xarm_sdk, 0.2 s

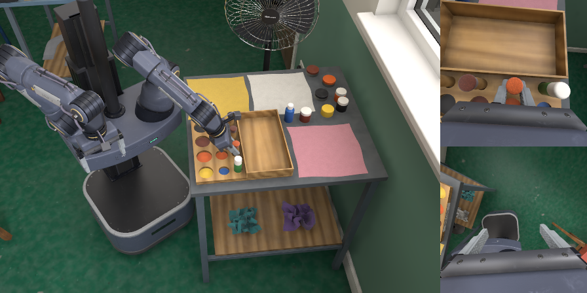R 396 -205 216, 0 0 -100, 0 -100 0, 110. L 495 231 45, 25 43 -87, 85 -52 -1, 23. Base. Camera 1276 -413 1238, -52 39 -76, 60 80 -1
right.set_servo_cartesian([395.8, -204.8, 216.2, -180.0, 0.1, 0.0])
right.set_gripper_position(850)
left.set_servo_cartesian([495.2, 231.3, 45.0, -179.3, -29.5, 58.2])
left.set_gripper_position(181)
base.move(0.0, 0.0, 0.0)

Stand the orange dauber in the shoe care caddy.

right.set_servo_cartesian([395.9, -205.0, 216.1, -180.0, 0.1, 0.0])
left.set_servo_cartesian([495.4, 231.4, 44.9, -179.4, -29.6, 58.2])
left.set_gripper_position(320)
